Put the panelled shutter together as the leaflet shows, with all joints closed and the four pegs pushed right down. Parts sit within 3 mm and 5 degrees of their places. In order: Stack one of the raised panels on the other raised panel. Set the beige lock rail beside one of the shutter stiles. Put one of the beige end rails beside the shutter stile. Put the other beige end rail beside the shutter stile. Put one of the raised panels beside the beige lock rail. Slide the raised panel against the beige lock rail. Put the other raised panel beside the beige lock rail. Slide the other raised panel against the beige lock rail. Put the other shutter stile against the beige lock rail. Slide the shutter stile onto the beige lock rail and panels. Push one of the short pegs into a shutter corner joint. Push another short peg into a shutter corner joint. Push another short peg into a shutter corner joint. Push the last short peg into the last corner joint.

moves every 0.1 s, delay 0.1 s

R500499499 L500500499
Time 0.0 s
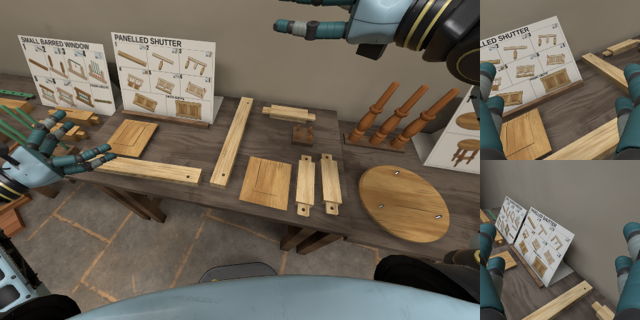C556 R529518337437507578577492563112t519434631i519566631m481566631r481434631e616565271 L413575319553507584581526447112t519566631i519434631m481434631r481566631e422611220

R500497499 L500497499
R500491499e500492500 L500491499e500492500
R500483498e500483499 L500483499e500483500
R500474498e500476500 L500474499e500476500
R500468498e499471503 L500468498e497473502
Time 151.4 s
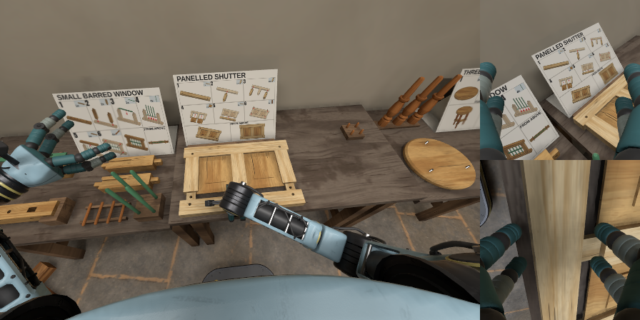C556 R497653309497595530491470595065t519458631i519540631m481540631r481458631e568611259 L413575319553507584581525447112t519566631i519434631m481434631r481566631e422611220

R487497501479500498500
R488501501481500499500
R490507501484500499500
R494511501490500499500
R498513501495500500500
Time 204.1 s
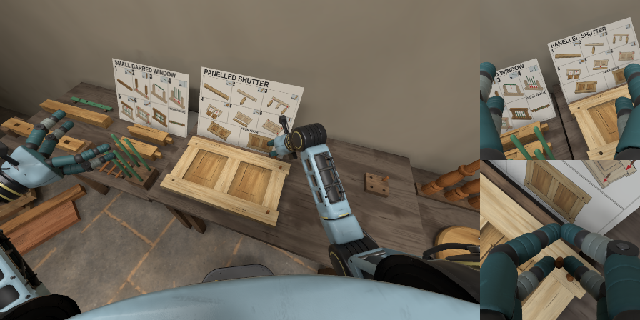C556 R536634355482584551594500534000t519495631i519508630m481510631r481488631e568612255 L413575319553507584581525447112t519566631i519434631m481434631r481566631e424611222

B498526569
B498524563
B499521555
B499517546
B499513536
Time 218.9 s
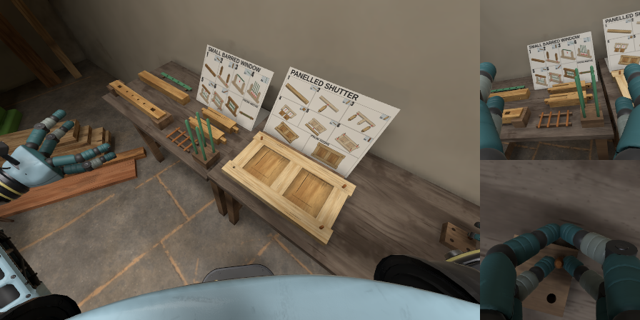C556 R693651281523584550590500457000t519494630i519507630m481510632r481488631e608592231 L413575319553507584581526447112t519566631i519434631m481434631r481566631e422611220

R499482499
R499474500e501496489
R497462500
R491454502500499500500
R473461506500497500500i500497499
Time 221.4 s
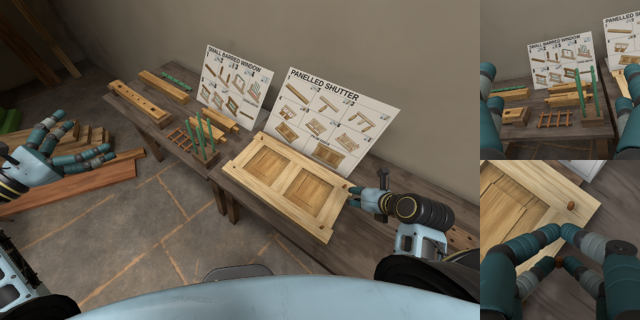C556 R593635308503584554600499496000t519494630i519507631m481510632r481488631e565607209 L413575319553507584581526447112t519566631i519434631m481434631r481566631e422611220

R435501517500492501500e485504507
R435501517501492501500e484505510
R435501516501492501500e483506512
R435502516500492501500e482506514
R435501516500492501500
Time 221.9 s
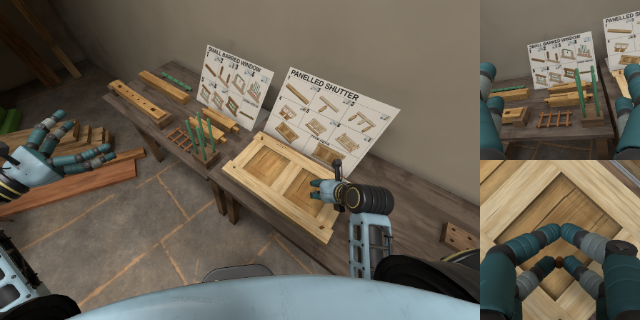C556 R565636316496584554600499508000t519494630i519507631m481510632r481488631e558609213 L413575319553507584581526447112t519566631i519434631m481434631r481566631e422611220

R435501516500492501500
R435501516500492501500
R435501517501491501500e489506523
R435501517501491500500e495507527
R436502516500492500500e495506529
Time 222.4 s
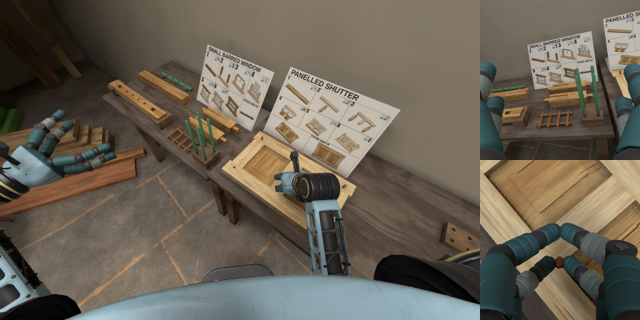C556 R537637323490584553598500519000t519494630i519507631m481510632r481488631e550611221 L413575319553507584581525447112t519566631i519434631m481434631r481566631e422611220

R437502515500492501500e497506533
R438502515500492501500e493504533
R442502514500492501500e493503534
R453501511500494501500e497501530
R467501508500496501500e499501523
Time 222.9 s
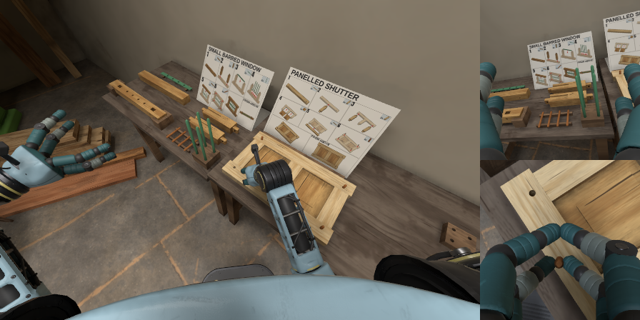C556 R510638331484584552595499530000t519494630i519507631m481510632r481488631e547613234 L413575319553507584581525447112t519566631i519434631m481434631r481566631e422611220

R483500504
R493500501
hold
hold
hold
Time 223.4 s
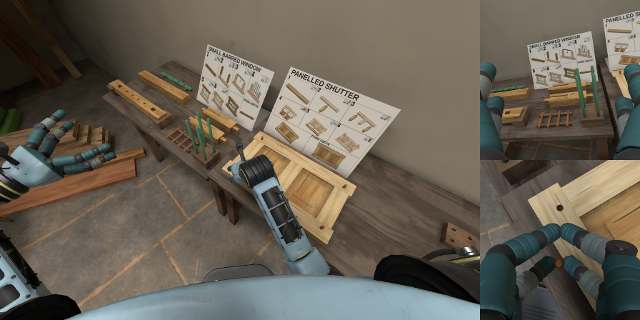C556 R501638333482584551594500533000t519494630i519507631m481510632r481488631e546613240 L413575319553507584581525447112t519566631i519434631m481434631r481566631e422611220

hold
hold
R502500499
R503500499
R504500499
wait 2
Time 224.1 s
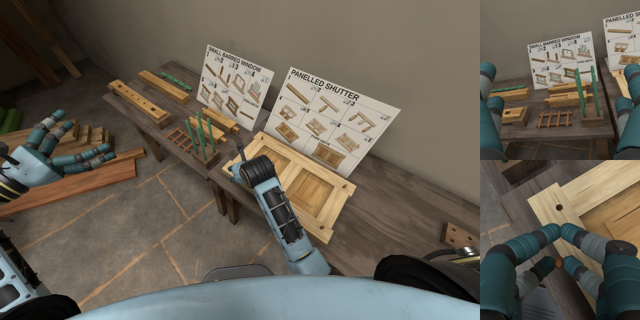C556 R502638333482584551594500533000t519494630i519507631m481510632r481488631e547613240 L413575319553507584581525447112t519566631i519434631m481434631r481566631e422611220

hold
R499500503
R497499508
R493499517500499500500
R491500525e496497529
R489500531499499500500e499495538
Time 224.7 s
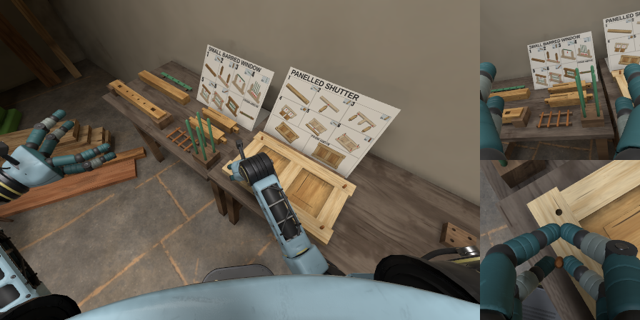C556 R501638336482584551594500534000t519494630i519507631m481510632r481488631e546613243 L413575319553507584581525447112t519566631i519434631m481434631r481566631e422611220

R488500533e498493540
R489501531e499492538
R490504527e502492534
R494508518500500501500e504494524
R498512510
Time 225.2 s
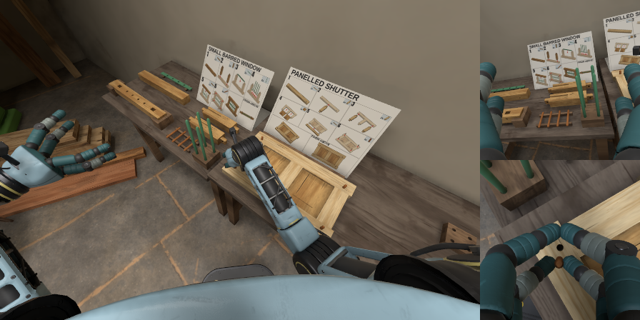C556 R496639349482585550594500534000t519494630i519507631m481510632r481488631e545610258 L413575319553507584581525447112t519566631i519434631m481434631r481566631e423611220

R500510503
R501505500500500500500
hold
hold
hold
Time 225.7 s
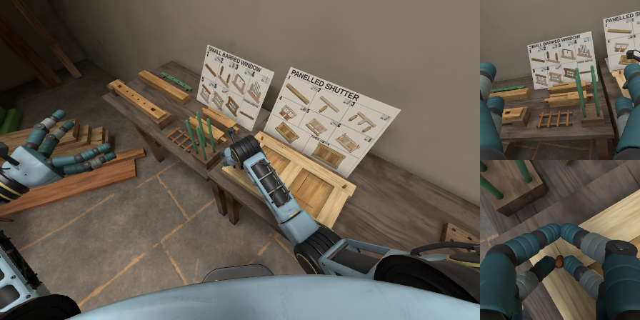C556 R495643352482585549594500534000t519494630i519507631m481510632r481488631e546610261 L413575319553507584581525447112t519566631i519434631m481434631r481566631e423611220

R501500500
R501501500
R501502500
R501504499
R501505499
R501506499
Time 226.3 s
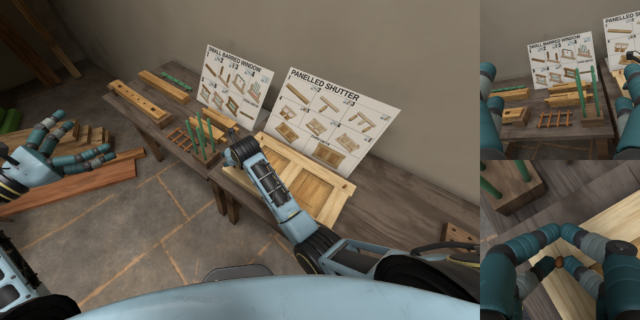C556 R495644352482585549594500534000t519494630i519507631m481510632r481488631e546610261 L413575319553507584581525447112t519566631i519434631m481434631r481566631e423611220

R501506499
R501506499
R501506499
R501506500
R501506499
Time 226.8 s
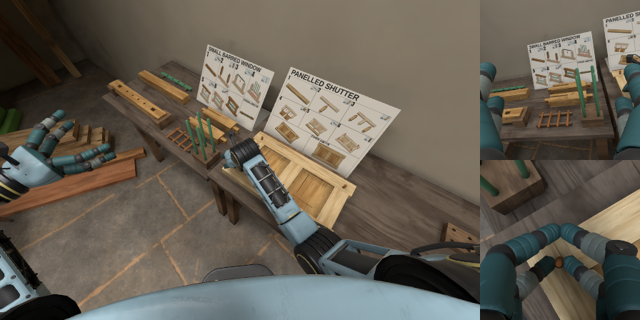C556 R495647352482585549594500534000t519494630i519507631m481510632r481488631e546610261 L413575319553507584581525447112t519566631i519434631m481434631r481566631e423611220

R501506499
R501506499
R501506499
R501506499
R501507499
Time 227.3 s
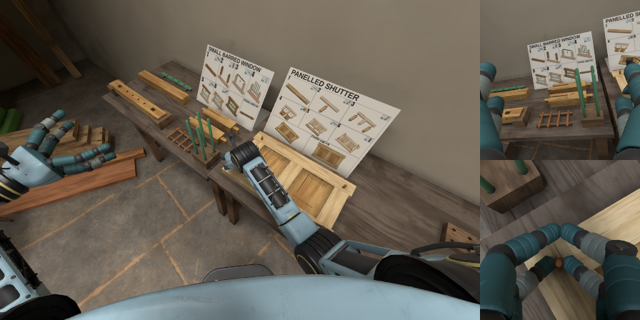C556 R495650352482585549594500534000t519494630i519507631m481510632r481488631e546610260 L413575319553507584581525447112t519566631i519434631m481434631r481566631e423611220

hold
hold
R501500499
hold
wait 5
Rt500499500i500499499m500495498r500505499
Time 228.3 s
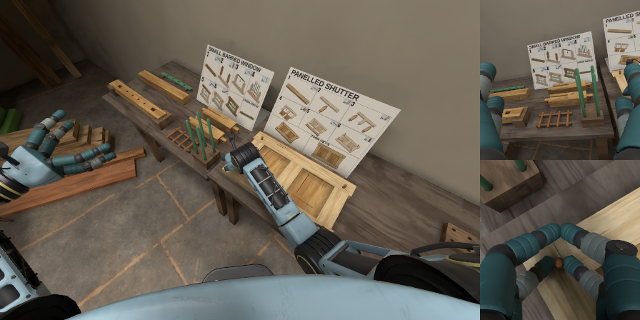C556 R495651352482585549594500534000t519494630i519507631m481510632r481488631e546610260 L413575319553507584581525447112t519566631i519434631m481434631r481566631e423611220

R500499500t500494501i500504500m500501499r500500499
Rt500489501i500510501m500507500r500495500
Rt500489501i500511501m500509500r500493500
Rm500508499
Rm500504500
hold
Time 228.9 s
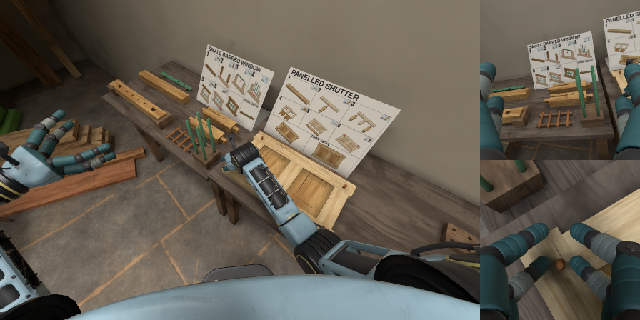C556 R495651352482585549594500534020t519482632i519518631m481518631r481482631e546610260 L413575319553507584581525447112t519566631i519434631m481434631r481566631e423611220

hold
R501495499
R501488499
R503474498t500488500i500512500m500512500r500488500
R507460497t500481500i500519500m500519500r500481500
R518454493
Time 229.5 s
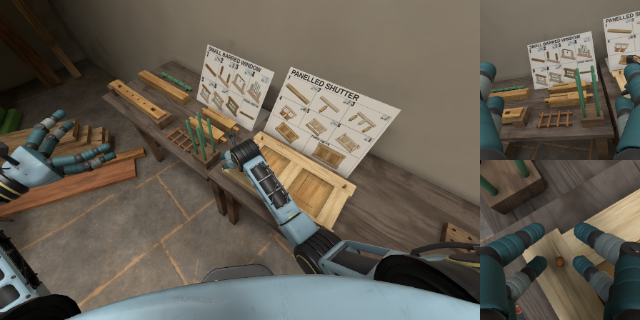C556 R495646352482585549594500534032t519475632i519524632m481524632r481476632e546610260 L413575319553507584581525447112t519566631i519434631m481434631r481566631e423611220

R533457487t500491499
R546464481
R553470477e530508483
R556474476e532507482
R556477477i500501500e532505482
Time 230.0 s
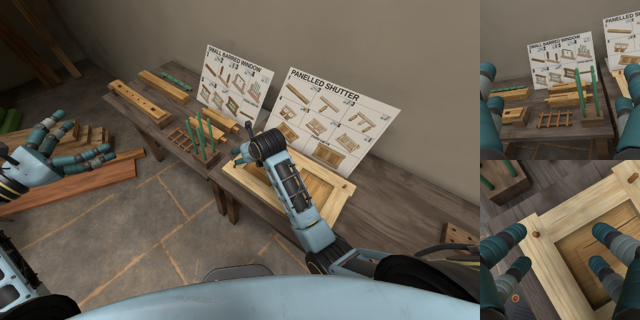C556 R511629345481585550594500534058t519462631i519537631m481538632r481462631e552612256 L413575319553507584581525447112t519566631i519434631m481434631r481566631e423611220

R548480480
R537485485
R523491490
R512496495
hold
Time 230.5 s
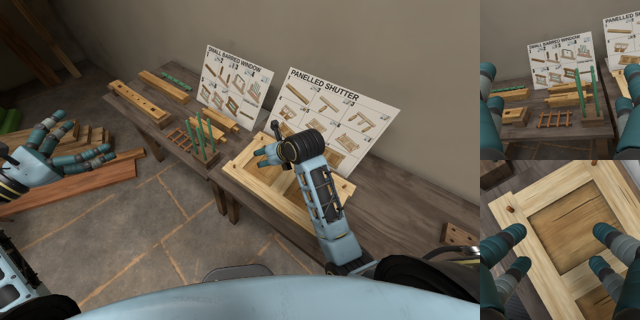C556 R527623338481585550594500534059t519462631i519538631m481538632r481462631e562614250 L413575319553507584581526447112t519566631i519434631m481434631r481566631e422611220

hold
R501499499
hold
hold
hold
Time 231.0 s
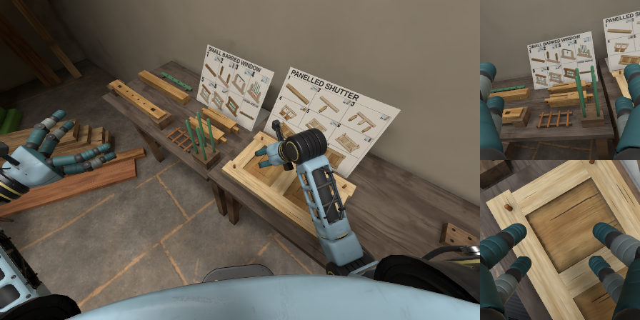C556 R527622338482585549594500534059t519462631i519538631m481538632r481462631e563614250 L413575319553507584581525447112t519566631i519434631m481434631r481566631e422611220

hold
hold
hold
hold
hold
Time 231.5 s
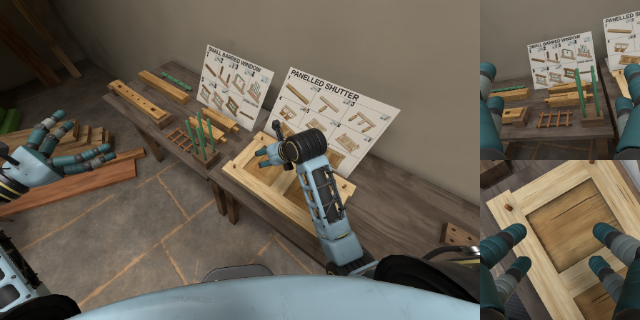C556 R527622338482585549594500534059t519462631i519538631m481538632r481462631e563614250 L413575319553507584581525447112t519566631i519434631m481434631r481566631e422611220

done
